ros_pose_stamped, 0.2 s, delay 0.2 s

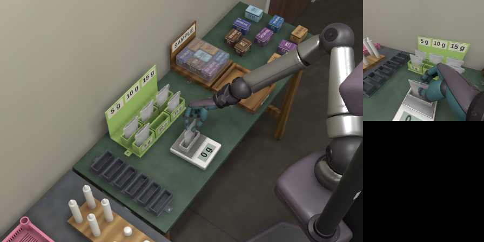R 513 246 118, -28 53 -80, 85 52 4, 5, tips 15 37 124, 23 56 125, 7 56 125, -10 42 58, -22 41 52. Base. Camera -320 757 1497, 51 -29 -81, -49 -87 0
pose: {position: {x: 0.5132, y: 0.2457, z: 0.1179}, orientation: {x: -0.460, y: -0.830, z: -0.173, w: 0.263}}
gripper: {position: 0.0046}
thumb: {thumb_x: 0.0147, thumb_y: 0.0366, thumb_z: 0.1238}
index: {index_x: 0.0232, index_y: 0.0563, index_z: 0.1252}
middle: {middle_x: 0.0066, middle_y: 0.0559, middle_z: 0.1252}
ring: {ring_x: -0.0097, ring_y: 0.0419, ring_z: 0.0577}
little: {little_x: -0.0217, little_y: 0.0408, little_z: 0.0522}
base: {forward: 0.0000, left: 0.0000, turn_left: 0.000}

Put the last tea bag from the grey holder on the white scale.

pose: {position: {x: 0.5131, y: 0.2457, z: 0.1180}, orientation: {x: -0.460, y: -0.830, z: -0.173, w: 0.263}}
gripper: {position: 0.0072}
thumb: {thumb_x: 0.0146, thumb_y: 0.0342, thumb_z: 0.1240}
index: {index_x: 0.0233, index_y: 0.0587, index_z: 0.1250}
middle: {middle_x: 0.0067, middle_y: 0.0580, middle_z: 0.1254}
ring: {ring_x: -0.0099, ring_y: 0.0414, ring_z: 0.0579}
little: {little_x: -0.0214, little_y: 0.0408, little_z: 0.0521}
base: {forward: -0.0002, left: 0.0000, turn_left: 0.000}
